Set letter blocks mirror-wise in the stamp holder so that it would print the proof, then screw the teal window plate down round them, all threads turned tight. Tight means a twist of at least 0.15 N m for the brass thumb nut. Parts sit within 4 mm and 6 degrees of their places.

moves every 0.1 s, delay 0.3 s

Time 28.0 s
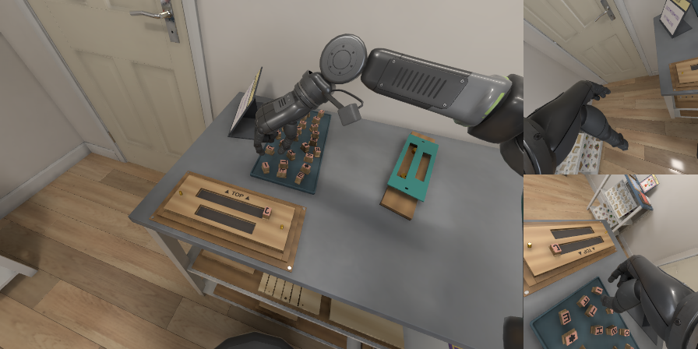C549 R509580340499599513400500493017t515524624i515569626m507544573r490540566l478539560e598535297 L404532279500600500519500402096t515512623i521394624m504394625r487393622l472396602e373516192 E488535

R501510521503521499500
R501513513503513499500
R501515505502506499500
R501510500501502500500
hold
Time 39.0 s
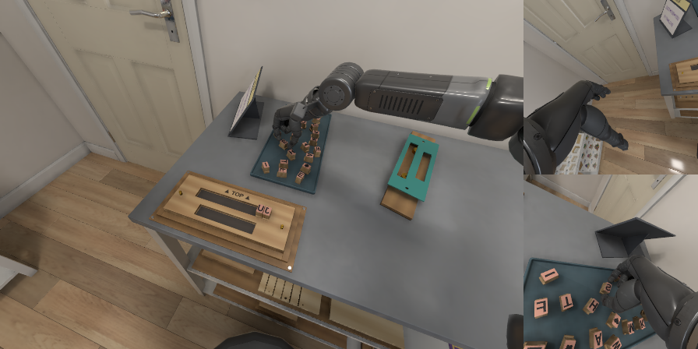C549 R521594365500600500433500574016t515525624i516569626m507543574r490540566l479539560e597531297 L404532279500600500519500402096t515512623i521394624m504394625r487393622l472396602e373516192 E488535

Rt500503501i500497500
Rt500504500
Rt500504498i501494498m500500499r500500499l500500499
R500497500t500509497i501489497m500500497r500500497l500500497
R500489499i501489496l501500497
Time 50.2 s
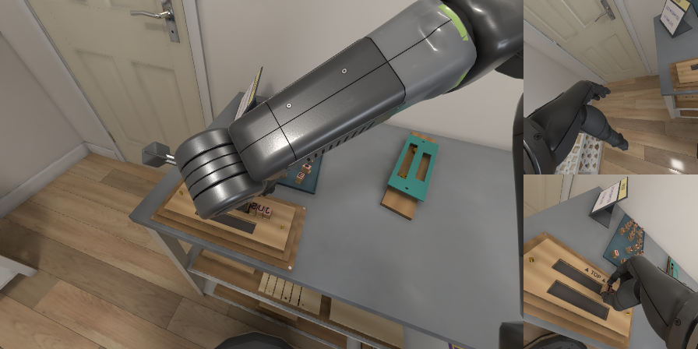C549 R496587309500600500534500594007t516530624i516560625m506545563r490543556l478541551e556501294 L404532279500600500519500402096t515512623i521394624m504394625r487393622l472396602e373516192 E488535

R501504499
R501504499
R501504499e498506504
R501503499e500507505
hold
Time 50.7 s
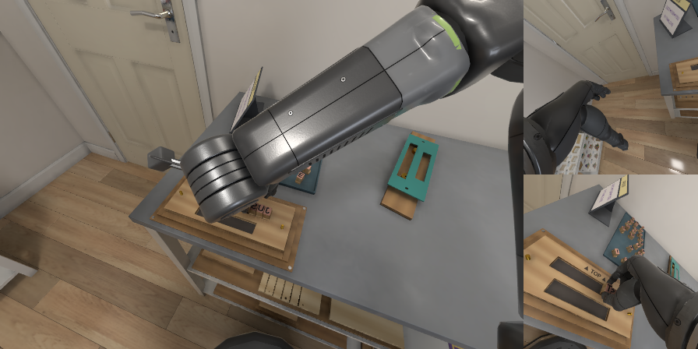C549 R497589309500600500534500594007t516530624i516560625m506545563r490543556l478541551e556502295 L404532279500600500519500402096t515512623i521394624m504394625r487393622l472396602e373516192 E488535

hold
hold
R501499499t501507498i501493498
R501500500t500499500i500499500
Ri500501500
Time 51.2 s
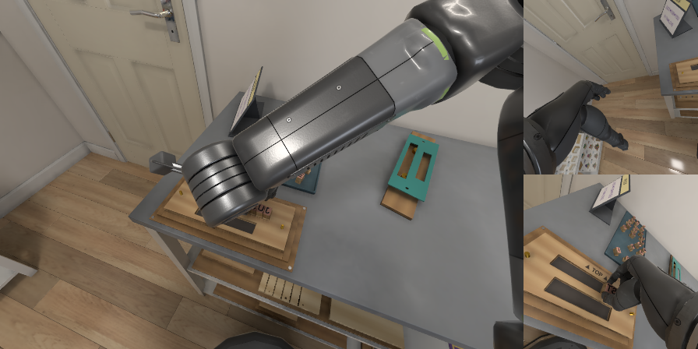C549 R497591309500600500534500594007t516530624i516560625m506545563r490543556l478541551e556504297 L404532279500600500519500402096t515512623i521394624m504394625r487393622l472396602e373516192 E488535

Rt500499500i500502500
Rt500498500i500502500
R501498499t500497500i499503500
R501490499t500495500i499507500m500498503r500498503l500500502
R502480501t500497500m500498505r500497504l500499503
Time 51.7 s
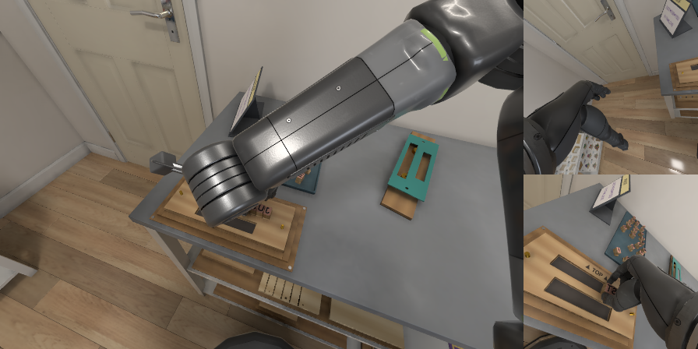C549 R497591309500600500534500594010t515528624i515562626m506545563r490543556l478541551e556504297 L404532279500600500519500402096t515512623i521394624m504394625r487393622l472396602e373516192 E488535

R508477509500496500500t500499500i500504500m500499507r500498506l501498506
R515480518500491500500
R525484532500485500500m500500503l500500503
R533487542500481500500m500500502r500500502l500500502e560510493
R537491548500478500500m500500502r500500502l500500502e563517491
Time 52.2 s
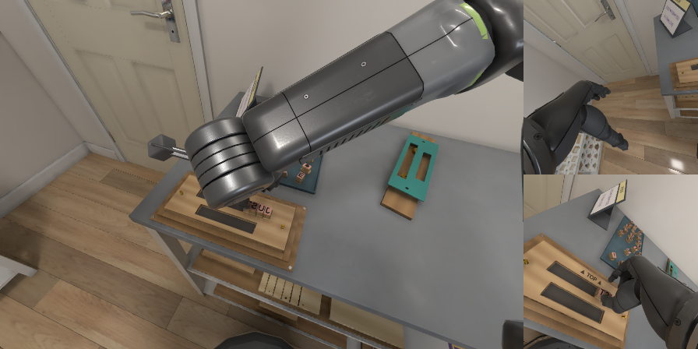C549 R498585311500600500532500595017t515524624i515569626m506543568r490540560l478540555e560502295 L404532279500600500519500402096t515512623i521394624m504394625r487393622l472396602e374516192 E488535

R538494549501477500500m500500502r500500502e559523490
R539497551501476500500m500500502r500500502e553529490
R538500550501477500500e543528490
R538503550501477500500m500501502e534528492
R536505548501478500500e525525495
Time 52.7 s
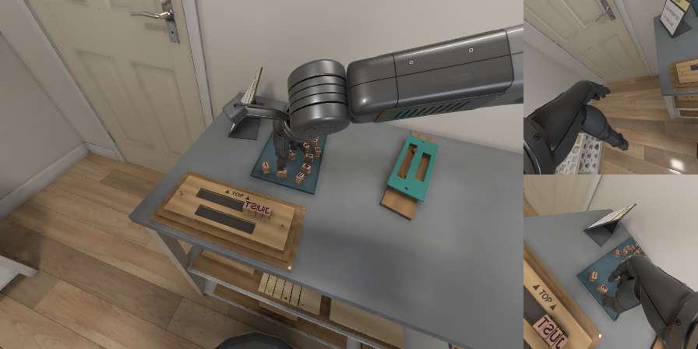C549 R515580334500600499494501600016t515524624i515570626m507543572r490540565l478539559e589509291 L404532279500600500519500402096t515512623i521394624m504394625r487393622l472396602e373516193 E488535

R531508540501481500500
R525510532501485500500
R515514519500490500500
R508515510
R503510503501498500500
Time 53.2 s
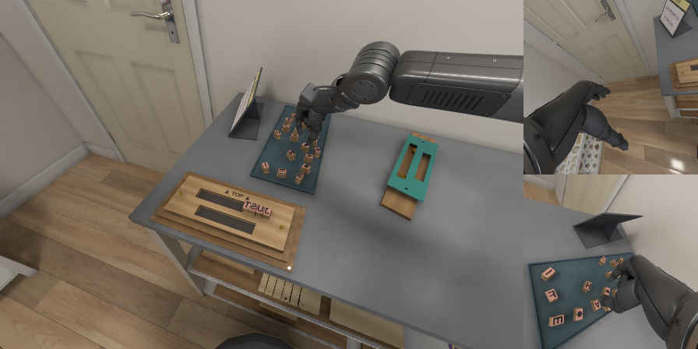C549 R533583358500600500458500591017t515525624i515570626m507543574r490540566l478539559e605522288 L404532279500600500519500402096t515512623i521394624m504394625r487393622l472396602e373516192 E488535

R501503500
hold
hold
hold
hold
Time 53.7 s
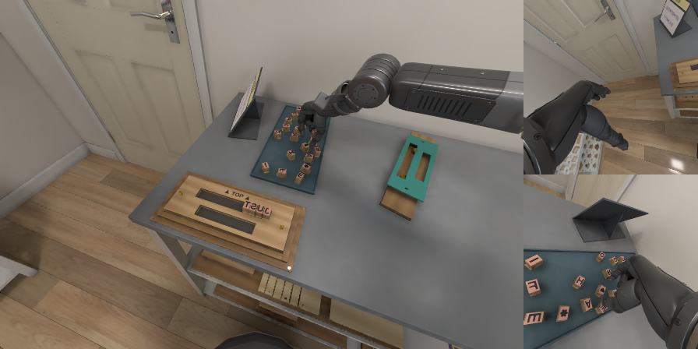C549 R536588363500600500452500588017t515525624i515570626m507543574r490540566l478539559e606528289 L404532279500600500519500402096t515512623i521394624m504394625r487393622l472396602e373516192 E488535

hold
R500499499
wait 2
R500505499
R500510499
R500513499
R500511499
R500507499e498499501
R501504499
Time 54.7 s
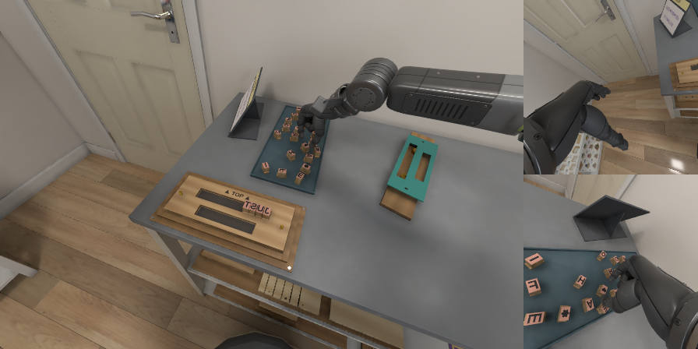C549 R536590362500600500452500588017t515525624i515570626m507543574r490540566l478539559e606528289 L404532279500600500519500402096t515512623i521394624m504394625r487393622l472396602e373516192 E488535

hold
hold
hold
Rt500504500i500494500
R500500499
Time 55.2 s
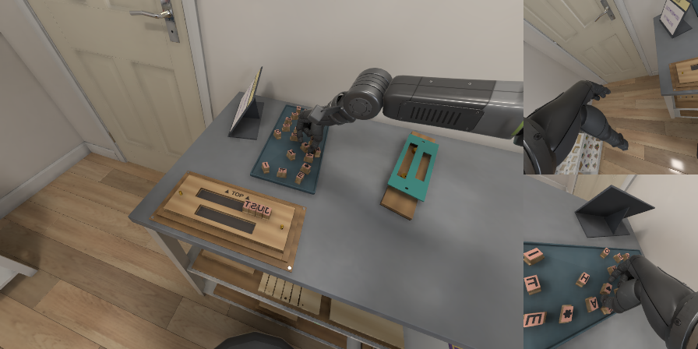C549 R536594362500600500452500588017t515525624i515570626m507543574r490540566l478539559e606529290 L404532279500600500519500402096t515512623i521394624m504394625r487393622l472396602e373516192 E488535

Rt500504500i501493499
Rt500504500i501495499
Ri500497500
Rt500499500i499500500
Rt500504499i500495499m500500499
R501497500t501510497i502490496m500500497r500500497l501500498
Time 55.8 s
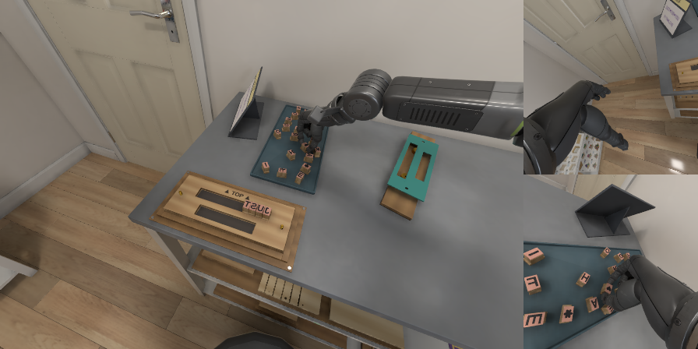C549 R536594362500600500452500588009t515529624i516562625m507544574r490540566l478539559e606529290 L404532279500600500519500402096t515512623i521394624m504394625r487393622l472396602e373516192 E488535

R500490500t501514496i502487495
R499481499m500500497r500500497l501500497
R497477495500496501500t501514496i502488496m500500497r500500497
R495479491500490500500m500500497l500500498
R488482484500481500500m500500497r500500497l500500498
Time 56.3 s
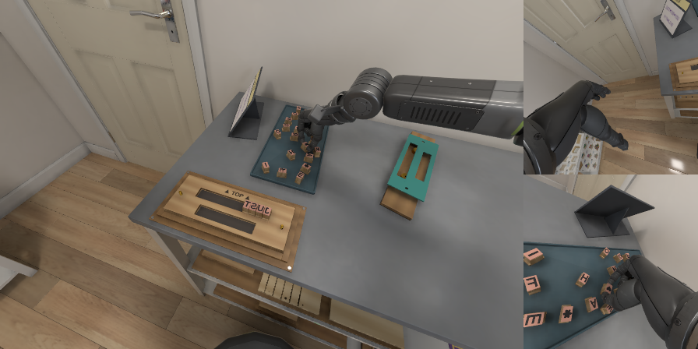C549 R536594362500600500452500588007t516530624i516560625m507544573r490540564l479540558e606528290 L404532279500600500519500402096t515512623i521394624m504394625r487393622l472396602e373516192 E488535

R482484478499473500500t501513496m500500497l500500498
R479487473499467500500m500500497r500501497l500501498e501505501
R477489471500464500500e497506505
R476492469500462500500m500500497r500501498l500501498e494508508
R476494469500462500500e490509511
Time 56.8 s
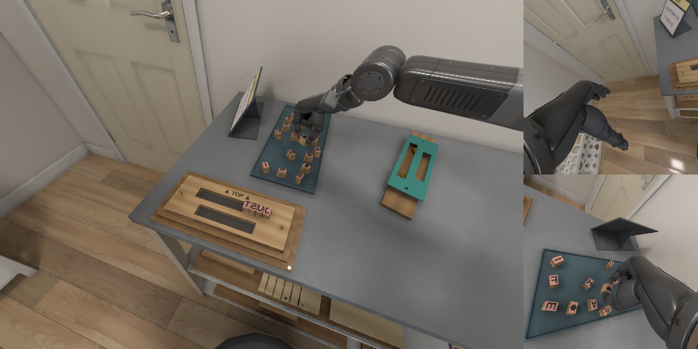C549 R531583357500600500432500573006t516531624i516560625m507544568r490540560l479540554e607528288 L404532279500600500519500402096t515512623i521394624m504394625r487393622l472396602e373516192 E488535

R475495469499462500500m500501498r499501499l500501498e486510514
R475496469499462500500e481507516
R475497469499462500500e478507517
R476497469500462501500m500500499r500501499e474505518
R476499469500462500500e471504518
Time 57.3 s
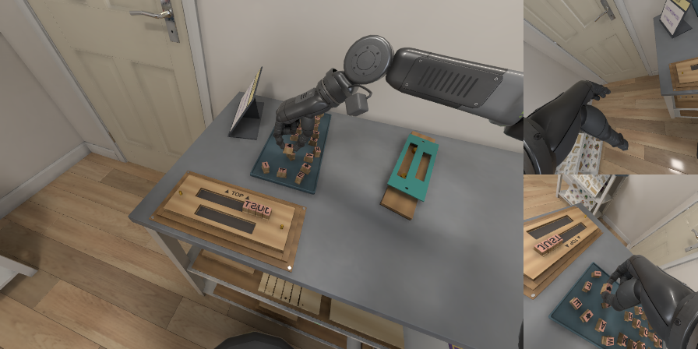C549 R518579341500600501401500516006t516531624i516561625m507544564r490541557l478541552e604532292 L404532279500600500519500402096t515512623i521394624m504394625r487393622l472396602e373516192 E488535

R475500469500462500500e467503518
R475501469499462500500e463504518
R476502470499462500500e462504516
R478504471500465500500e462504514
R480505474500469500500e464503511
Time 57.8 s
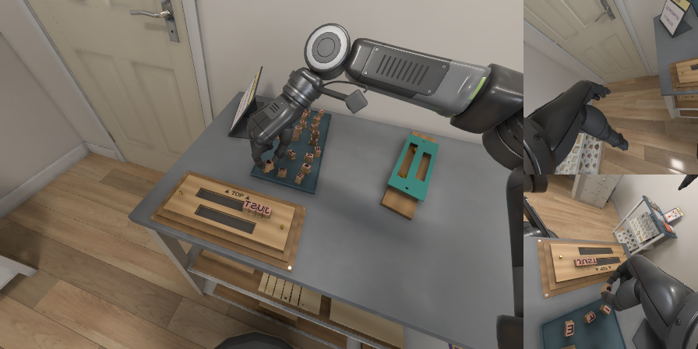C549 R505579326500600501414501450007t516531624i516561625m507545563r490543556l478542551e590534301 L404532279500600500519500402096t515512623i521394624m504394625r487393622l472396602e373516192 E488535

R485507479500475500500
R489510484500480500500
R494514491500489500500
R498516496499496500500
R501511499500499500500
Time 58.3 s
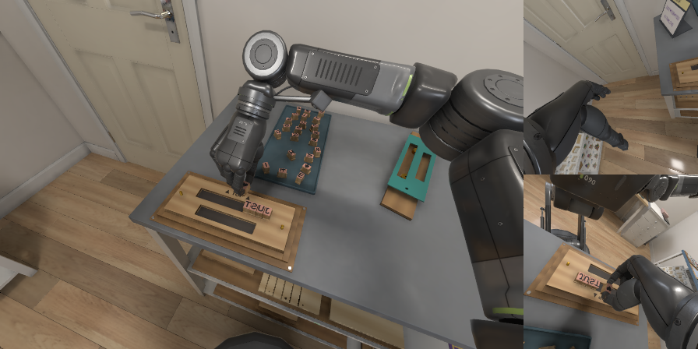C549 R495581313500600500453500412007t516531624i516561625m507545563r490543556l478542551e573536308 L404532279500600500519500402096t515512623i521394624m504394625r487393622l472396602e373516192 E488535

hold
hold
hold
hold
hold
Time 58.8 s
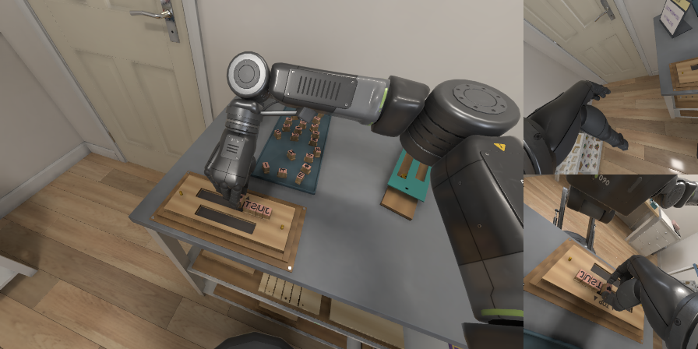C549 R492587310500600500467500406007t516531624i516561625m507545563r490543556l478542551e569539309 L404532279500600500519500402096t515512623i521394624m504394625r487393622l472396602e373516192 E488535

hold
hold
hold
R502499499
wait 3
R502500499
R503501499
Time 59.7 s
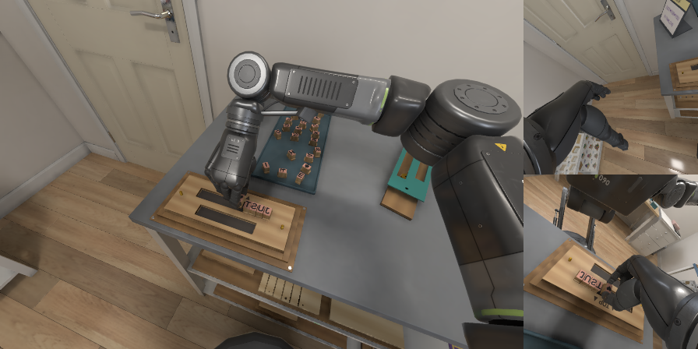C549 R492587310500600500466500406007t516531624i516561625m507545563r490543556l478542551e569539309 L404532279500600500519500402096t515512623i521394624m504394625r487393622l472396602e373516192 E488535

R504503498
R503503498
R502503499
R502503499
R502504499
R501504499
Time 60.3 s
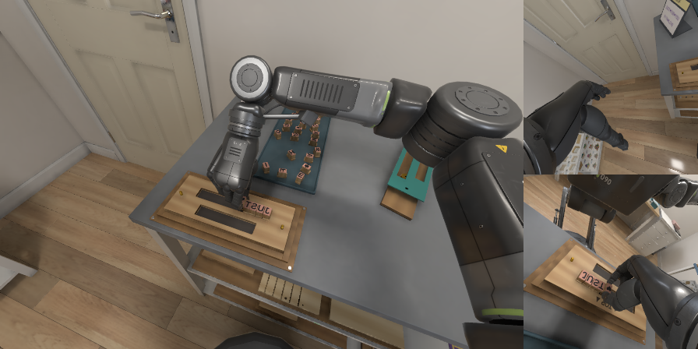C549 R493588310500600500466500406007t516531624i516561625m507545563r490543556l478542551e570540309 L404532279500600500519500402096t515512623i521394624m504394625r487393622l472396602e373516192 E488535

R501503499
hold
hold
hold
R501499500t500506498i501494498
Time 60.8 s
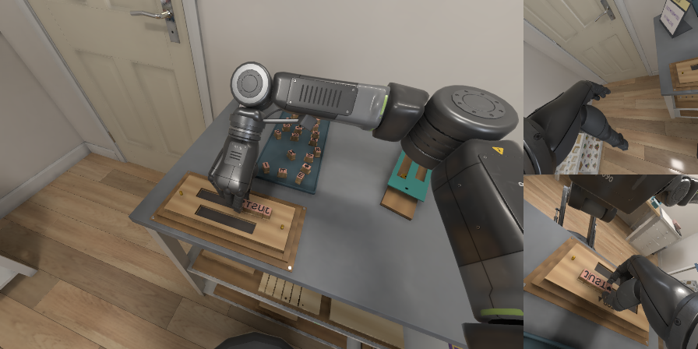C549 R493591310500600500466500406007t516531624i516561625m507545563r490543556l478542551e570541310 L404532279500600500519500402096t515512623i521394624m504394625r487393622l472396602e373516192 E488535

R501500500t500501500i500499500
Rt500499500i500501500
Rt500498500i500501500
Rt500498500i500502500
R501498499t500497500i500502500e499496500
R501490499i500502500e499492499
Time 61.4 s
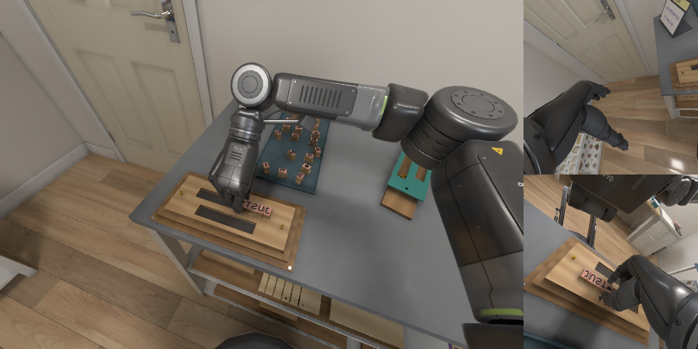C549 R494591310500600500466500406008t516530624i516562625m507545563r490543556l478542551e570542310 L404532279500600500519500402096t515512623i521394624m504394625r487393622l472396602e373516192 E488535

R501481500500501500500i500503500m500499503r500499502l500499501e500489498
R504477503500506500500t500498500i500503500m500499507r500497503l501497503
R509479508500513500500m499499508r500498506l501498505
R516484516500523500500i500502500m499500506r500499504
R521487522500532501500m500500505r500500503l500500502e536493489
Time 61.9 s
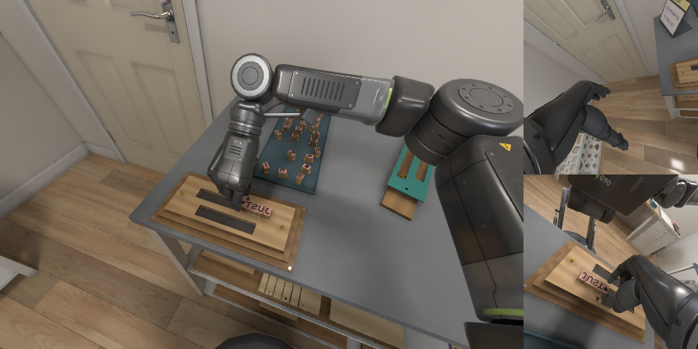C549 R494587310500600500465500406013t515527624i516566625m507544564r490542557l478541551e570539309 L404532279500600500519500402096t515512623i521394624m504394625r487393622l472396602e373516192 E488535

R523491524500537501500m500500502r500500502l500500503e539493486
R524494525500538500500m500500502r500500502e540495483
R524497526500539500500r500500502l500500503e537496482
R524500526500539500500r500500502e535497481
R524503526501538500500r500500502e531496481
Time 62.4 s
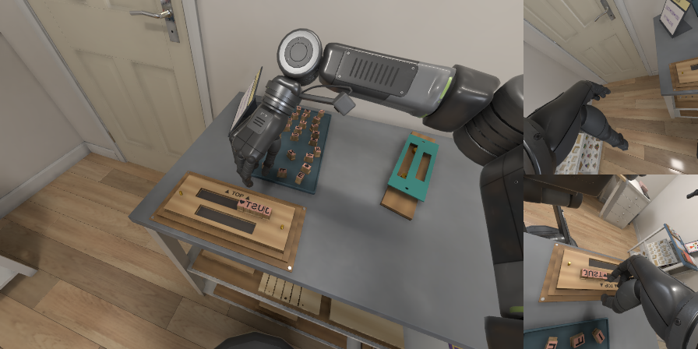C549 R502580320500600500424500435015t515525624i516569625m506543573r490540563l478539557e585535304 L404532279500600500519500402096t515512623i521394624m504394625r487393622l472396602e373516192 E488535

R523505524501535500500e526499483
R519508520501530501500m500500501e520500486
R515511515500524501500e515500489
R509514509500515500500
R504515504500507500500
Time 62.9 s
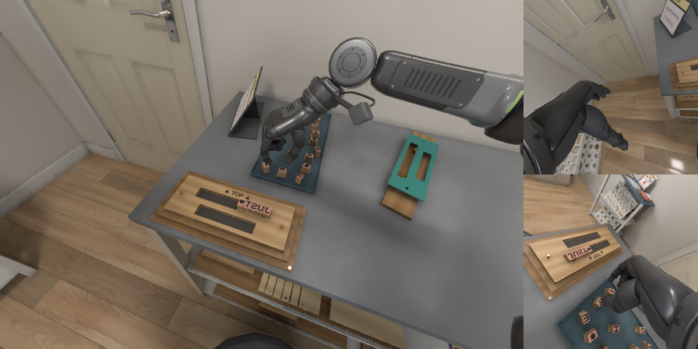C549 R514581333500600500400500496016t515525624i516569625m506543574r490540566l478539559e601533295 L404532279500600500519500402096t515512623i521394624m504394625r487393622l472396602e373516192 E488535

R502510501
hold
R501499499501500500500
R500499499
hold
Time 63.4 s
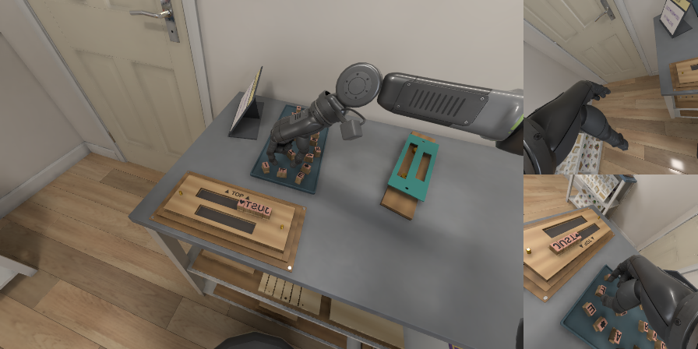C549 R518588337500600499401500515016t515525624i516569625m506543574r490540566l478539559e605535292 L404532279500600500519500402096t515512623i521394624m504394625r487393622l472396602e373516192 E488535

hold
hold
R500504499
R500510499
R501513499
R501512499
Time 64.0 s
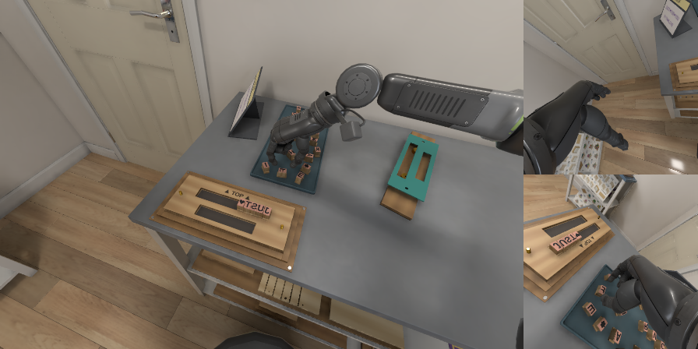C549 R517588337500600500401500515016t515525624i516569625m506543574r490540566l478539559e606535292 L404532279500600500519500402096t515512623i521394624m504394625r487393622l472396602e373516192 E488535

R501507499
R500504499
hold
hold
hold
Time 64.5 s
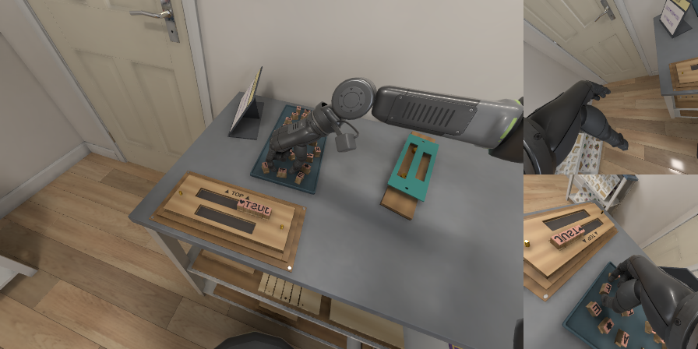C549 R517593337500600500401500515016t515525624i516569625m506543574r490540566l478539559e606537292 L404532279500600500519500402096t515512623i521394624m504394625r487393622l472396602e373516192 E488535

Rt500501500i500499500
R501500499t500503500i500497500
hold
Rt499503500i499497500
Rt499503500i499496500
hold
Rt500503500i500496500
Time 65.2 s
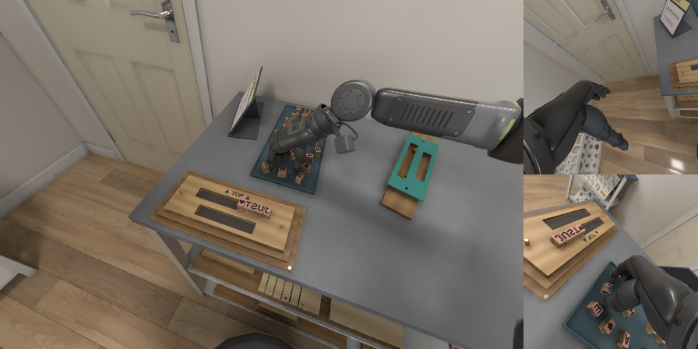C549 R517594337500600500401500515012t515528624i516567625m506543574r490540566l478539559e606537292 L404532279500600500519500402096t515512623i521394624m504394625r487393622l472396602e373516192 E488535

R500497500i500497500
R500489500t500499500i500499500
R500480499500501500500t501504499i501494498m500500499r500500499e499488498
R497475496500506500500t501510497i502489496m500500497r500500497l501500497
R493475492500513500500t502514496i502487496
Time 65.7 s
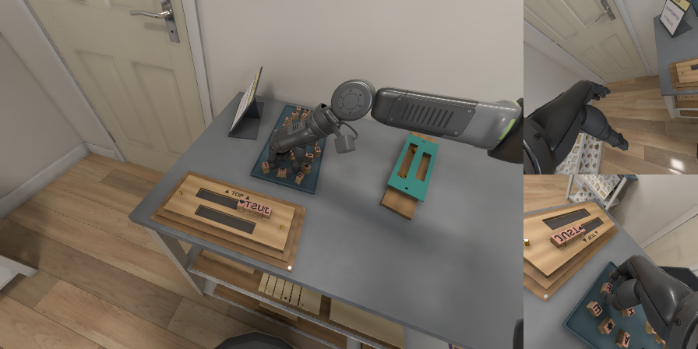C549 R517594337500600500401500515008t515530624i515563626m506543574r490540566l478539559e606537292 L404532279500600500519500402096t515512623i521394624m504394625r487393622l472396602e373516192 E488535

R487479487500523500500i502489496m500500497r500500497e499474492
R484483484500530500500m500500497r500500497l501501498e494464491
R482487482500533500500m500500497l501501498e485460493
R481490482500534500500m500500497r500500497l500501498e481465497
R481494482500534500500e479480505
